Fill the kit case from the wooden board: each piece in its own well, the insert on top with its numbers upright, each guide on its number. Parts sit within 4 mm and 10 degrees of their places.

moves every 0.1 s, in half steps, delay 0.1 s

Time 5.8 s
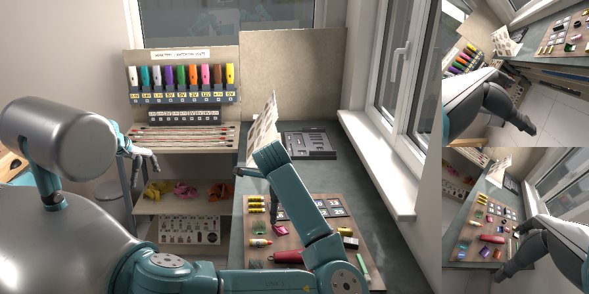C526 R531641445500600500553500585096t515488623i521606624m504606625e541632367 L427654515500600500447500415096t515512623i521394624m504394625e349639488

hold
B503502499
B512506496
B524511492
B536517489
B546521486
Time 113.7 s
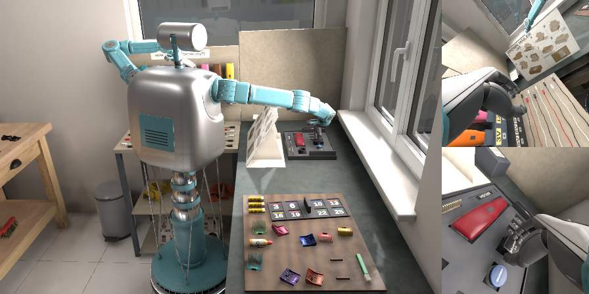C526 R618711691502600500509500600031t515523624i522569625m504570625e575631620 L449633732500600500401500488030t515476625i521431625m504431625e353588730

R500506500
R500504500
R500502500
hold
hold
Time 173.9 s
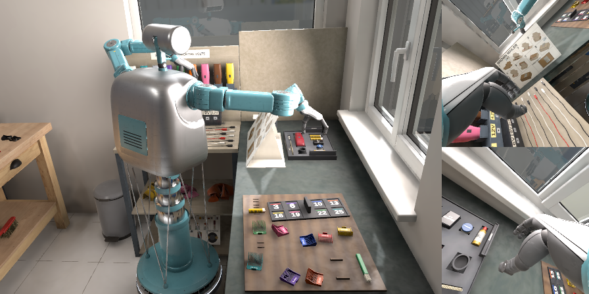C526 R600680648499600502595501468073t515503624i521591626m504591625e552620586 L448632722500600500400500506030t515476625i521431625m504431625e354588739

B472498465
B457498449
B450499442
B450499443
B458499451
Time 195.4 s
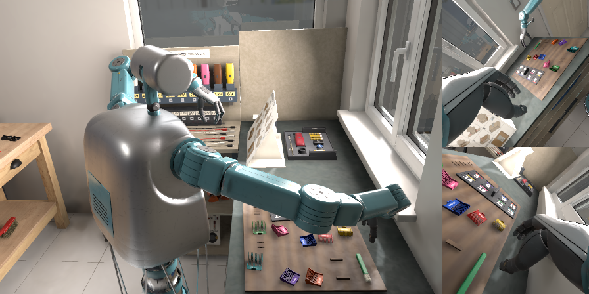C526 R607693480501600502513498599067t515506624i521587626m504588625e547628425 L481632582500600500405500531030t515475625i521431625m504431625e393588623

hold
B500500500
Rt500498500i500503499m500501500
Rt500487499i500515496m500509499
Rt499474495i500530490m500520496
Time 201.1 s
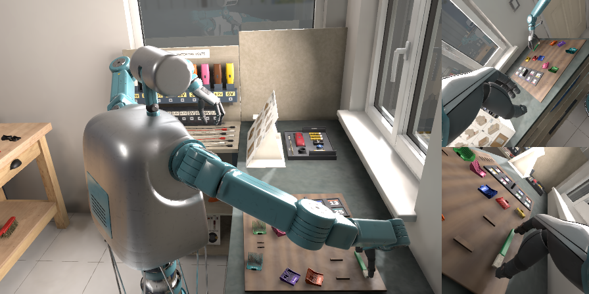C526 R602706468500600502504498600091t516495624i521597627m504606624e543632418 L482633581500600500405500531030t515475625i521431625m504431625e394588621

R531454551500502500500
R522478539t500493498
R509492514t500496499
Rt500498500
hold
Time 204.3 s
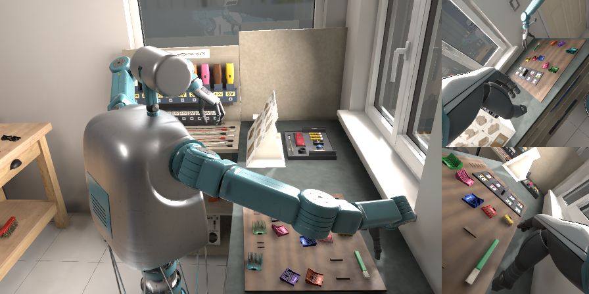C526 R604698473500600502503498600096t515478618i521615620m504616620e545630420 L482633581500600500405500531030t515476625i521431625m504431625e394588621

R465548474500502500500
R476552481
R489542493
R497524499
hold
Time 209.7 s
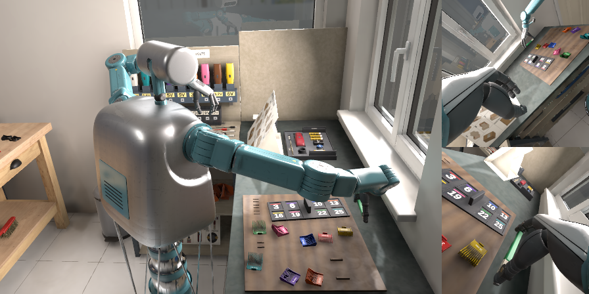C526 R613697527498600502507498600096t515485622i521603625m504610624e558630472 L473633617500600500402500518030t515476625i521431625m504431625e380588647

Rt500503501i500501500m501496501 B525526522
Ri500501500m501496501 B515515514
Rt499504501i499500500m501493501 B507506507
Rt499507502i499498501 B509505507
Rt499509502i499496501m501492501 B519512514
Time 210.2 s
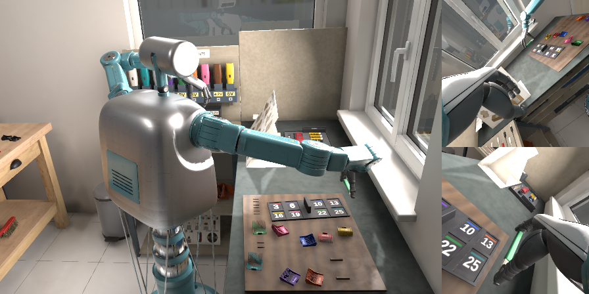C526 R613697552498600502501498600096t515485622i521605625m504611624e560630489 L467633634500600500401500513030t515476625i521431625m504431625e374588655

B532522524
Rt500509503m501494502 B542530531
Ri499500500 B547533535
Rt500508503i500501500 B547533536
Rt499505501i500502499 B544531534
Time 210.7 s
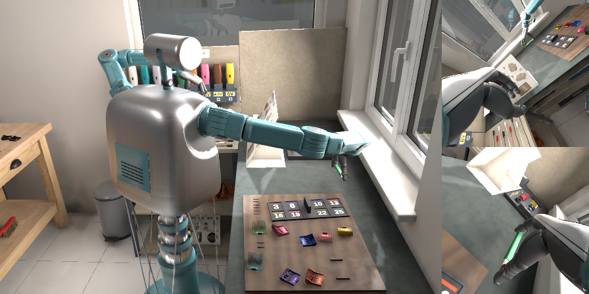C526 R613697595498600502490498599096t515486623i521602625m504611624e568630532 L460633660500600500400500502030t515476625i521431625m504431625e363588675

Rt499504501m501494501 B537526528
Rt499503501 B527519520
Ri500503499m500496501 B514510511
Rt500503502 B507504505
B512504508
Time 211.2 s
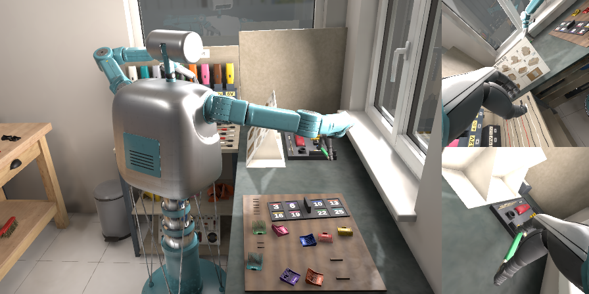C526 R610697628497600501482499598096t515485622i521601626m504610624e570630556 L452633681500600500400500494030t515476625i521431625m504431625e356588685

Rt500503501 B525509517
B539516525
Rt500505502m501494501 B549521531
Rt500506502 B553523534
Rm501495501 B553523534
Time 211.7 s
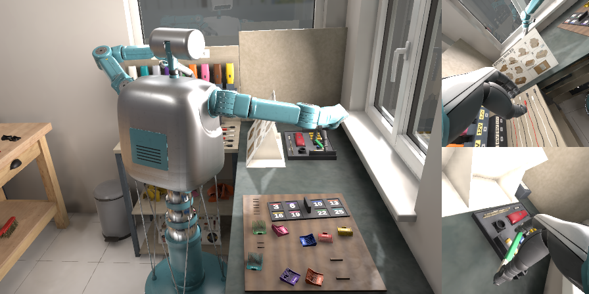C526 R609697661497600501474498597096t515485622i521602626m504610624e575630592 L447633701500600500401500486030t515476625i521431625m504431625e349588699

B549521531
Rt499504501 B540517526
Rm501496500 B528511519
B514506510
Rt500505502m501495501
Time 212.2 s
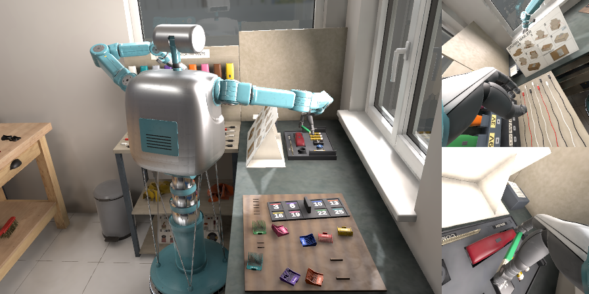C526 R603697700497600501465498594096t515485622i521602625m504611624e577630622 L438633724500600500403500476030t515476625i521431625m504431625e343588711

Rt500508503i499501500m501491502
Rt500510503i499499500m501490502
Ri499500500m500493501
Rt499507502i499501500m501494501
Rt499505502i500502500m501495501
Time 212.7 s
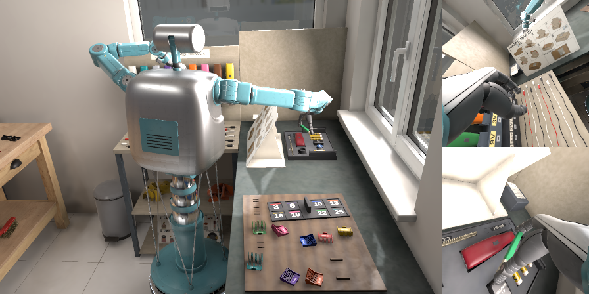C526 R603697701497600501465498594096t516486622i521602625m504611624e576630623 L438633724500600500403500476030t515476625i521431625m504431625e342588711

Rt499503501m501495501
Ri500502499
Rt499503501m500496501
hold
R497500503500502500500t500502501
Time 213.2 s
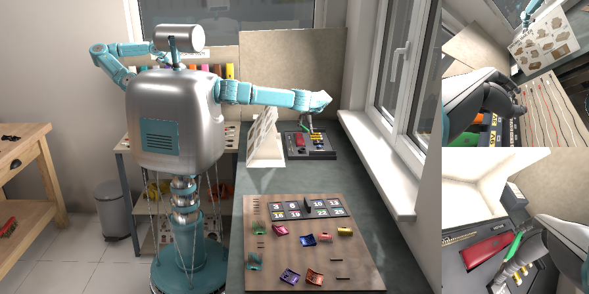C526 R603697701497600501465498594096t515485622i521604625m504611624e576630623 L438633724500600500403500476030t515476625i521431625m504431625e342588712

R484502521498510501500
R468504541496522499500
R442506557494536500500
R424512561494544500500
R425536552496544501500
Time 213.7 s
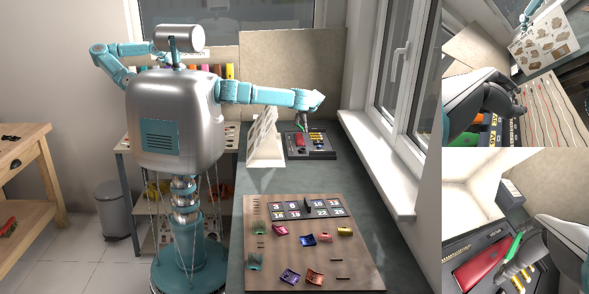C526 R594698710497600498483502599096t516485622i521604624m504610624e577628625 L438633725500600500403500476030t515476625i521431625m504431625e342588712

R439558537499538503500
R464564519501522502500
R487552507e494514519
R498530501500502500500
hold
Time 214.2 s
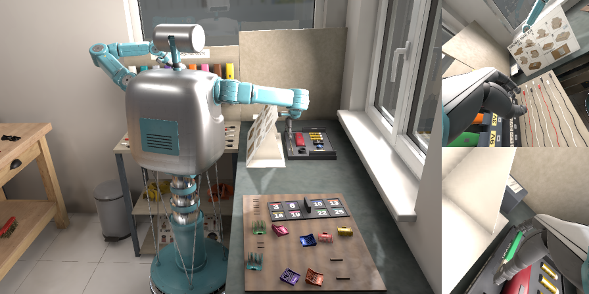C526 R583711716496600497505503600096t516485622i521604624m504610624e575631630 L438633724500600500403500476030t515476625i521431625m504431625e342588712

hold
hold
R502502499504500499500
R502504499508500499500
R501506497508500499500
R499508498
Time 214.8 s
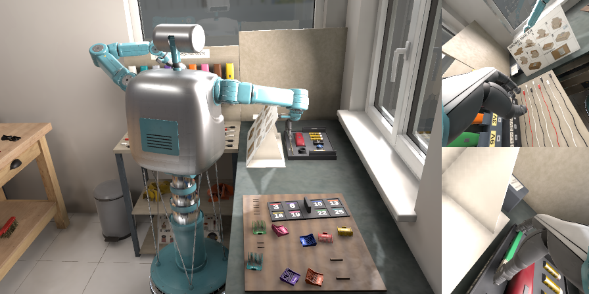C526 R583712716496600501505499600096t516485622i521604624m504610624e575632628 L438633724500600500403500476030t515476625i521431625m504431625e342588712

R500506500
hold
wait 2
R500502500
Rt499502500m500498500
Rt500501500m500499500
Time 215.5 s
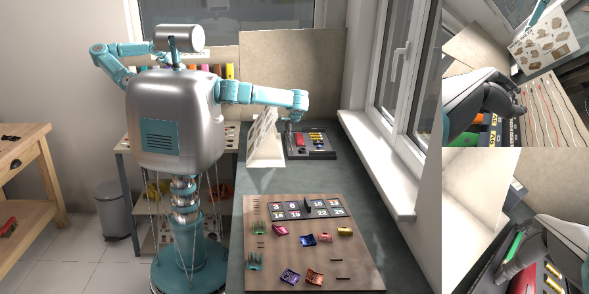C526 R584713716497600502505498600096t515485622i521604624m504610624e575633629 L438633724500600500403500476030t515476625i521431625m504431625e342588712

Rt500499500m500501500
Rt500498500i500502500m500501500
Rt500498499m500502499
Rt500498498i500503499m500503498
Rt500496497i500506497m500505496
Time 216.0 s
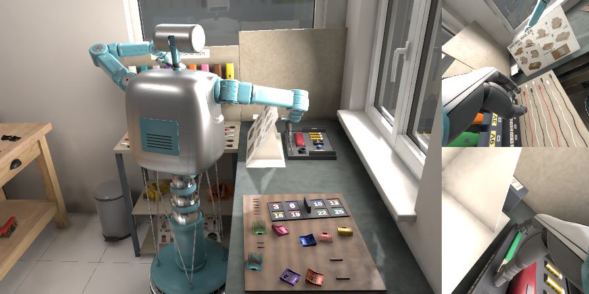C526 R584713716497600502505498600096t515482620i521606624m504613623e575633629 L438633724500600500403500476030t515476625i521431625m504431625e342588712

Rt500498499i500507496m500502498
Rt500500499i500505497m500499500
Rt500501500
hold
hold
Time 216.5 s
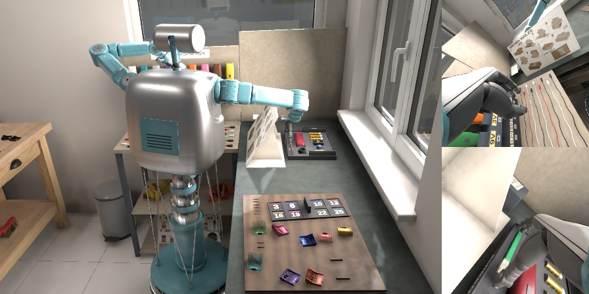C526 R584713716497600502505498600096t515481619i521612620m504613622e575633629 L438633724500600500403500476030t515476625i521431625m504431625e342588712

hold
Ri500499500
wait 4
R502476499
R503452497500496500500
R510436486500476500500
R515436471498454501500
R521452457498434501500t500501500
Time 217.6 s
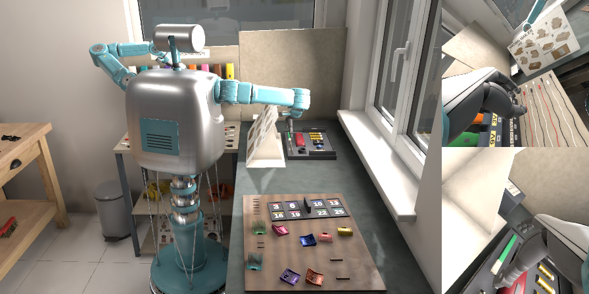C526 R584705715497600501498499600096t515481619i521612620m504613622e576630626 L438633724500600500403500476030t515476625i521431625m504431625e342588712

R519474446500418500500
R514488431502410499500
R504492418502408499500
R498494418499420498500
R495494432499438498500
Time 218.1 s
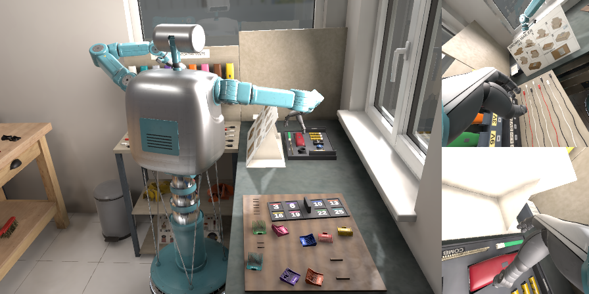C526 R588697697497600500428498569096t515482619i521612620m504613622e576631624 L438633724500600500403500476030t515476625i521431625m504431625e342588712

R496496455497460499500
hold
hold
hold
R500502500500500500500
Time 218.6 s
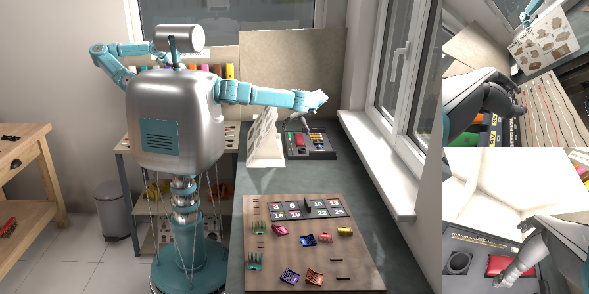C526 R588696690498600499414499550096t515482619i521612620m504613622e576630623 L438633725500600500403500476030t515476625i521431625m504431625e342588712

hold
Rt500501502i500498502m501498501
Rt500503503i500496503m501496502
Rt500506503i500494504m500494503
hold
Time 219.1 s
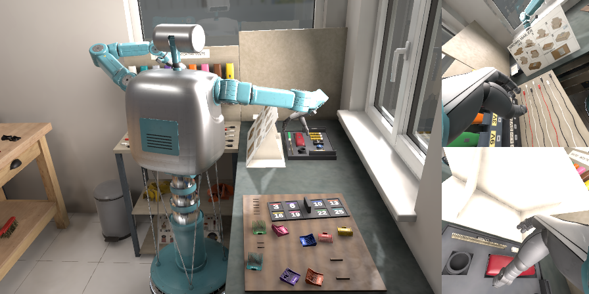C526 R588697690498600499414499550096t515482621i521611622m504612623e576630623 L438633724500600500403500476030t515476625i521431625m504431625e342588712

hold
Rm500498501
hold
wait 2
Rt500507502i500498501m500498500
Rt500513502i500493501m500492500
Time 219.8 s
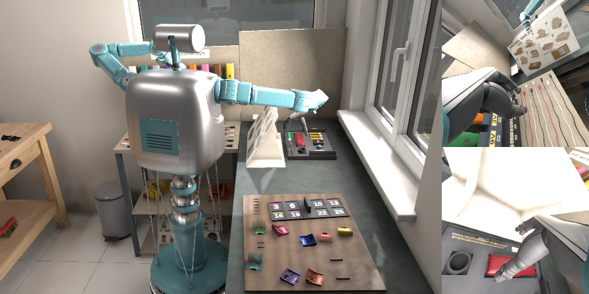C526 R588697690498600499414499550096t515489623i521603625m504606625e576630623 L438633724500600500403500476030t515476625i521431625m504431625e342588712

Rt500516501i500489500m500488500
Ri500489500m500488500
Rt499509500i500491500m500488500
Rt499511500i500489500m500488500
Rt500513500i500490500m500488500
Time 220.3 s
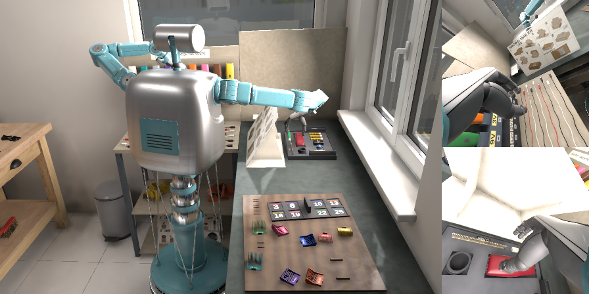C526 R588697690498600499414499550064t515508625i521587626m504587625e576630623 L438633724500600500403500476030t515476625i521431625m504431625e342588712

Rt500511500i500490500m500488500
Rt500509500i500489500m500488500
Rt500509500i500488500m500488500
Rt500510500i500488500m500489500
Rt500504500i500493500m500494500
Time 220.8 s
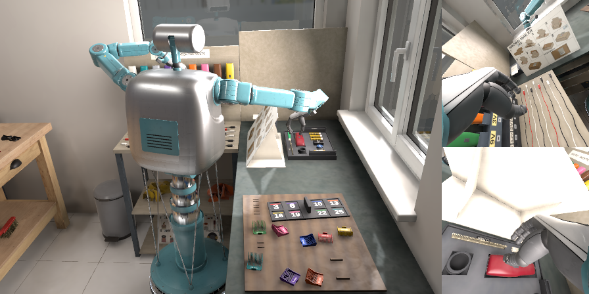C526 R588697690498600499414499550030t515524625i521569626m504569626e576630623 L438633724500600500403500476030t515476625i521431625m504431625e342588712

Rt500504500m500496500
Rt500504499i500496499m500498499
Rt500502500i500499500m500499500
Rt500501500
Ri500501500
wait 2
B497499496
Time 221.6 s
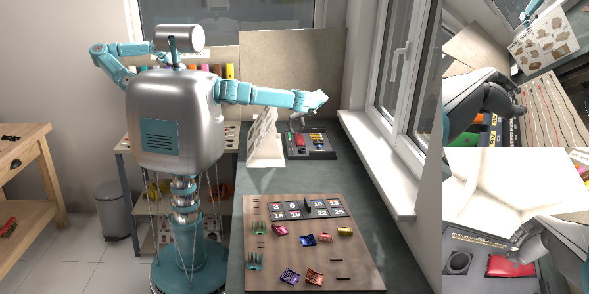C526 R588697690498600499414499550021t515528625i521565625m504565626e576630623 L438633724500600500403500476030t515476625i521431625m504431625e342588712

B486497483
B471494465
B458492450
B451491443
B453491445
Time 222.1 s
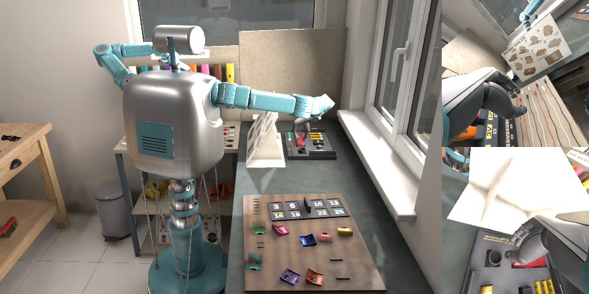C526 R592697658498600499420499560021t515528625i521565625m504565626e572630588 L447632710500600500401500487030t515475625i521431625m504431625e352588708

B463493456
B478496473
B490498487
B490495485
B479489469
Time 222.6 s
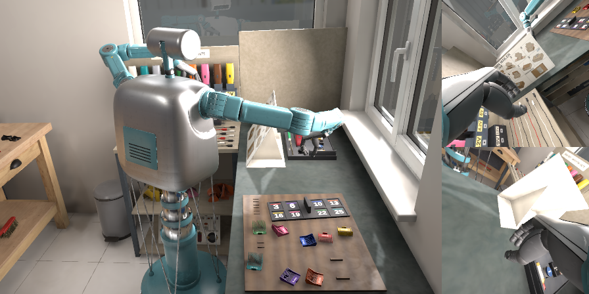C526 R591697625498600499428499569021t515528625i521565625m504565626e565630561 L454633695500600500400500500030t515476625i521431625m504431625e359588704

B466484452
B459482443
B458481443
B464484451
B475489466
